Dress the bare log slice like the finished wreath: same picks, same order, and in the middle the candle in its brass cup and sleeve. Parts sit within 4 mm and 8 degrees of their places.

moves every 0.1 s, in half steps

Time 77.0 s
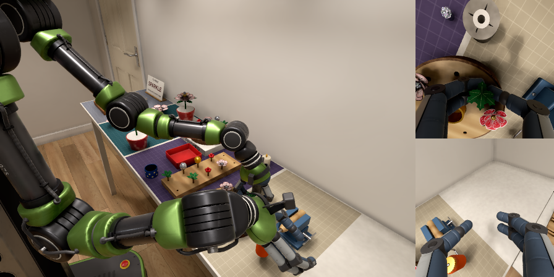C531 R543611327577563491489500401042t500470646i512529647m488529647e421609337 L532646393500600500588500452004t500512630i512490631m488490631e434581426

Lt500520500i500480500m500480500
Li500483500m500483500
Lt500510499i500489500m500489500
hold
hold
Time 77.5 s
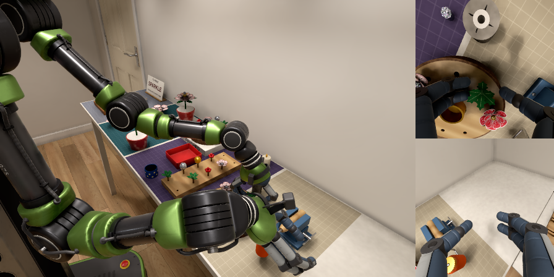C531 R543611327577563491489500401042t500470646i512529647m488529647e421609337 L532646393500600500588500452045t500532629i512469631m488469631e434581426

hold
hold
L496496501
hold
L496496503
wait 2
L496494503
L496478501
L494458503
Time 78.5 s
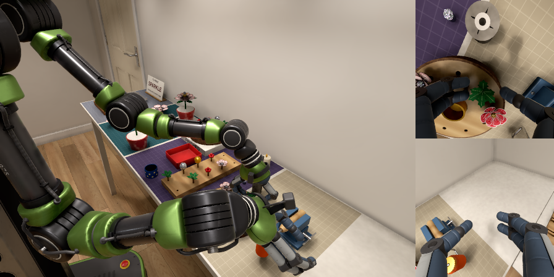C531 R543611327577563491489500401042t500470646i512529647m488529647e421609337 L532644393500600500588500452046t500532629i512469631m488469631e433582426

L481436509
L468426515500504500500t500501500
L459438521500516500500
L457458523500530500500
L448478529500542500500
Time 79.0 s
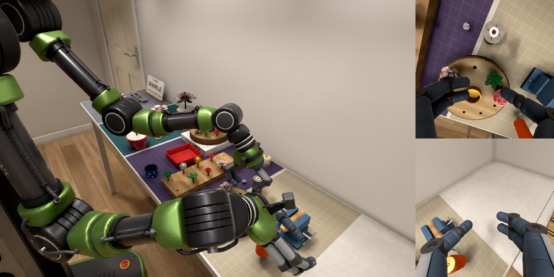C531 R543611327577563491489500401042t500470646i512529647m488529647e421609337 L526633396500600500583500444047t500533629i512469631m488469631e429587428

L438490532500548500500
L429496536500550500500
L424498541500550500500
L420498542500550502500
L420498542500550502500
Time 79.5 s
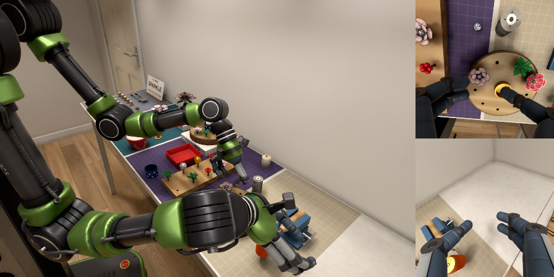C531 R543611327577563491489500401042t500470646i512529647m488529647e421609337 L514632403501600500562500421047t500533629i512469631m488469631e419595434

L420498542500550502500
L420500542498552502500
L420500544498552502500
L420498544498550500500
L422498543500550500500
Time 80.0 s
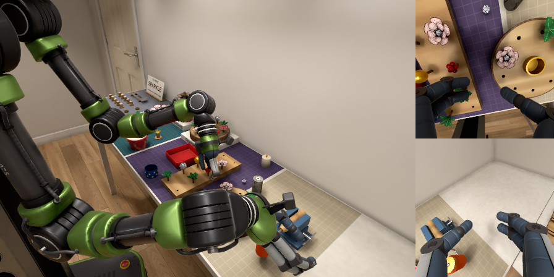C531 R543611327577563491489500401042t500470646i512529647m488529647e421609337 L498632411500600500531500405047t500533629i512469631m488469631e410601439

L424500541500550500500
L431504536500546502500
L444510530500540502500
L459522521500526502500
L472530515
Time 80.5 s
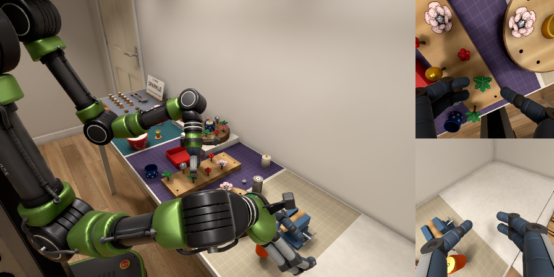C531 R543611327577563491489500401042t500470646i512529647m488529647e421609337 L486634417501600500502500400047t500533629i512469631m488469631e403604442

L483526509
hold
hold
L498502500
hold
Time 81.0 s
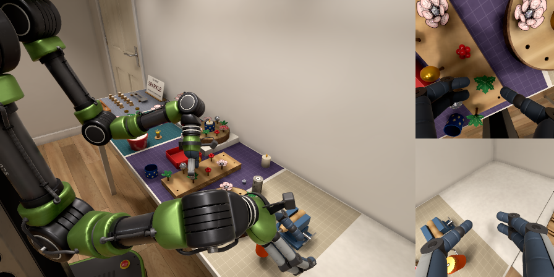C531 R543611327577563491489500401042t500470646i512529647m488529647e421609337 L484637418500600500500500400047t500533629i512469631m488469631e401605443

hold
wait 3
L498512498
L498526498
L498538498500502500500
L498542498
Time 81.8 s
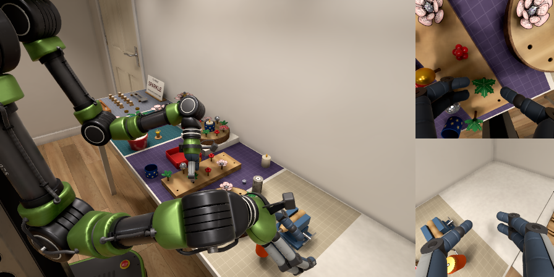C531 R543611327577563491489500401042t500470646i512529647m488529647e421609337 L484639418500600500500500400047t500533629i512469631m488469631e400605443

L498540500
L498532500
L498522500
hold
hold
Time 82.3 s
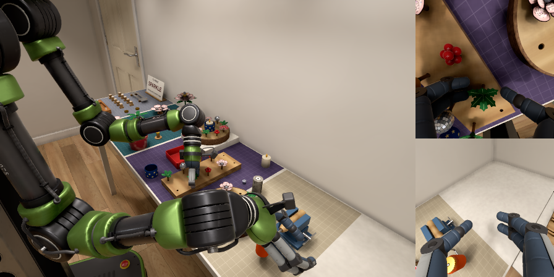C531 R543611327577563491489500401042t500470646i512529647m488529647e421609337 L484647418500600500499500400047t500533629i512469631m488469631e399605443

Lt500496500i500504500m500504500
Lt500495500i500505500m500505500
L498498502t500495500i500505500m500505500
Lt500495500i500505500m500505500
Lt500495500i500505500m500505500
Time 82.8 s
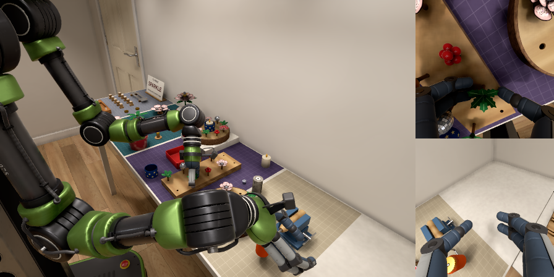C531 R543611327577563491489500401042t500470646i512529647m488529647e421609337 L484647418500600500499500400035t500527629i512474631m488474631e399605443

Lt500495500i500505500m500505500
Lt500495500i500505500m500505500
Lt500495500i500505500m500505500
Lt500495500i500505500m500505500
Lt500495500i500505500m500505500
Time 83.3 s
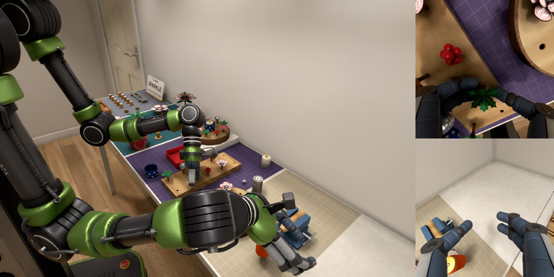C531 R543611327577563491489500401042t500470646i512529647m488529647e421609337 L484647418500600500499500400020t500519629i512482631m488482631e399605443

Lt500495500i500505500m500505500
Lt500495500i500505500m500505500
Lt500495500i500505500m500505500
Lt500499500i500501500m500501500
Lt500498499i500502499m500502499
Lt500499500
Lt500497499i500503499m500503499
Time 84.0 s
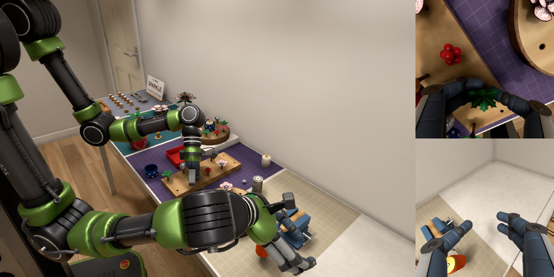C531 R543611327577563491489500401042t500470646i512529647m488529647e421609337 L484647418500600500499500400006t500512629i512489630m488489630e399605443

Lt500496498i500503499m500503499
Lt500501501i500499501m500499501
Lt500499500i500501500m500501500
Lt500501502i500500501m500500501
hold
Lt500501501
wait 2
L498490500
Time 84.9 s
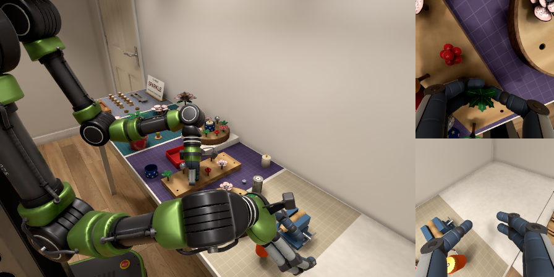C531 R543611327577563491489500401042t500470646i512529647m488529647e421609337 L484647418500600500499500400003t500511630i512491631m488491631e399605443

L498480500
L498464500
L498452500
L500438498
L503432491
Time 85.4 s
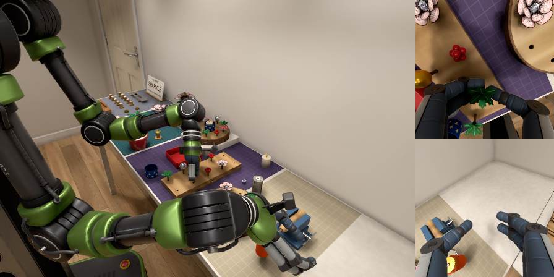C531 R543611327577563491489500401042t500470646i512529647m488529647e421609337 L484641418500600500499500400003t500511630i512491631m488491631e401605443

L511440468
L523456443
L537472415
L546486395
L548494389
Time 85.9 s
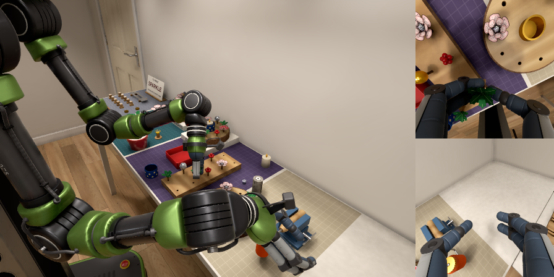C531 R543611327577563491489500401042t500470646i512529647m488529647e421609337 L488632408500600500499500400003t500511630i512491631m488491631e408601438

L545500391
L536514413
L524530437
L515542465
L505542483
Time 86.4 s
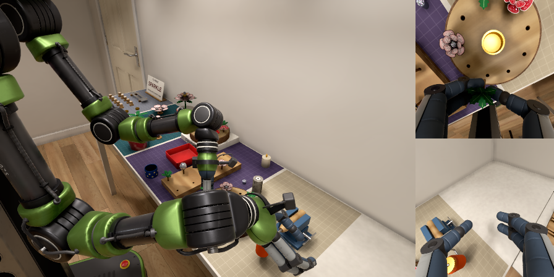C531 R543611327577563491489500401042t500470646i512529647m488529647e421609337 L497635390499600500499500400003t500511630i512491631m488491631e416597431

L501530494
L498516498
hold
hold
hold
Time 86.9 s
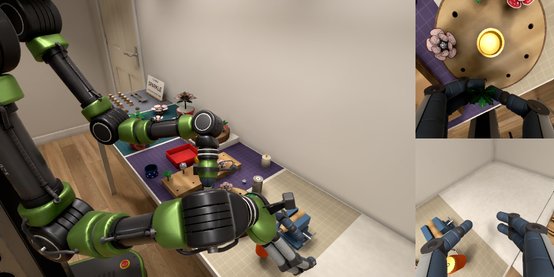C531 R543611327577563491489500401042t500470646i512529647m488529647e421609337 L497640389500600500499500400003t500511630i512491631m488491631e415597431

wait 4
L494500501
L490502500
L490508500
L494512499
L496516499
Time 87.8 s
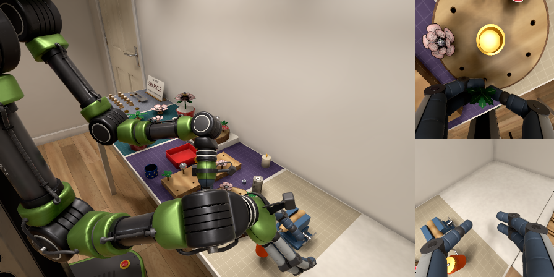C531 R543611327577563491489500401042t500470646i512529647m488529647e421609337 L496641389500600500499500400003t500511630i512491631m488491631e414597431

L498520498
L500524498
L502524498
L500518500
hold
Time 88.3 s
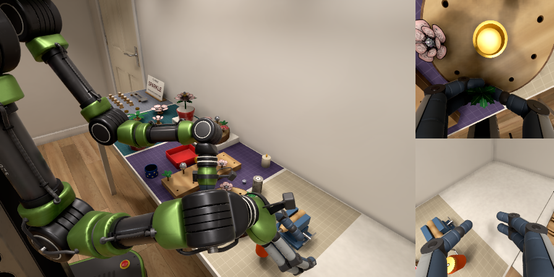C531 R543611327577563491489500401042t500470646i512529647m488529647e421609337 L497645388500600500499500400003t500511630i512491631m488491631e414597431

hold
L498500500
hold
hold
hold
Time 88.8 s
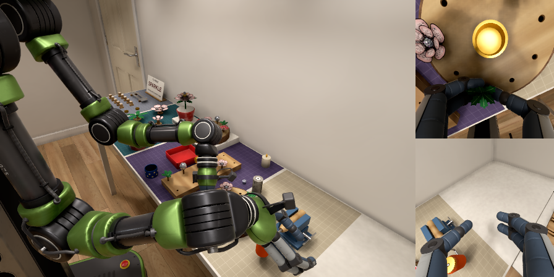C531 R543611327577563491489500401042t500470646i512529647m488529647e421609337 L497646388500600500499500400003t500511630i512491631m488491631e414597431

Lt500502500i500497500m500497500
Lt500510500i500489500m500489500
Lt500518500i500481500m500481500
L498496502t500518500i500482500m500482500
hold
hold
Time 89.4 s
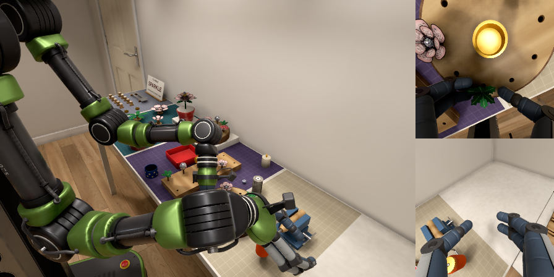C531 R543611327577563491489500401042t500470646i512529647m488529647e421609337 L497646388500600500499500400039t500529630i512473631m488473631e414597431

hold
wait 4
L500498502
hold
hold
L498496500
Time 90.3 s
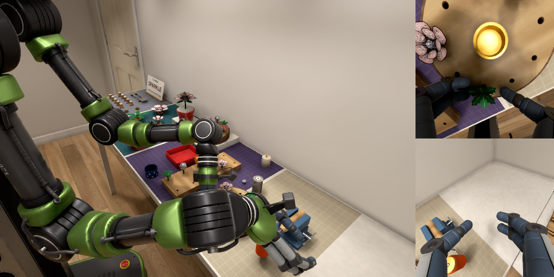C531 R543611327577563491489500401042t500470646i512529647m488529647e421609337 L497645388500600500499500400045t500532630i512469631m488469631e415597431

L498480500
L496460503
L486438512500498500500
L472426525500494500500t500501500i500499500m500499500
L451436545500482500500
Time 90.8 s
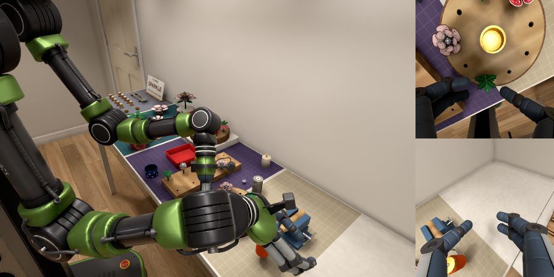C531 R543611327577563491489500401042t500470646i512529647m488529647e421609337 L495636390500600500501500400046t500532630i512469631m488469631e414598432

L431456562500466500500
L412478581500456500500
L396490594500450500500
L389496601500448500500
L385498602500448502500
